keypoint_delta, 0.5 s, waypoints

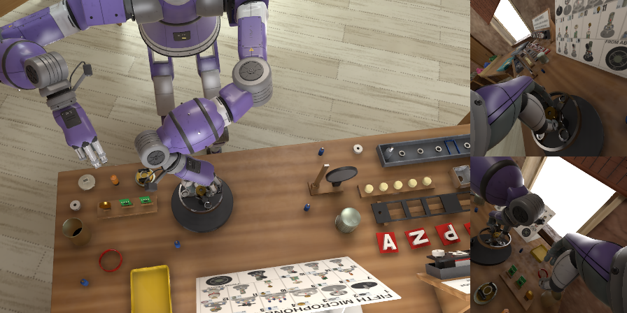R -313 904 475, 10 98 -19, 47 -21 -85, 36, tips 15 21 124, 24 72 125, 6 72 125, -10 40 66. L -66 1044 442, 0 100 0, -100 0 4, 30, tips 15 -24 124, 24 -69 125, 6 -69 125, -10 -40 66. Base. Camera 1147, 2 89 46, 100 -3 0

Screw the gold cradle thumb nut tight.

R499500500498502504502500496t500500500i500500500m500500500r500500500 L499501499522500500479500501t501495500i500508500m500506500r500501500 B500500500
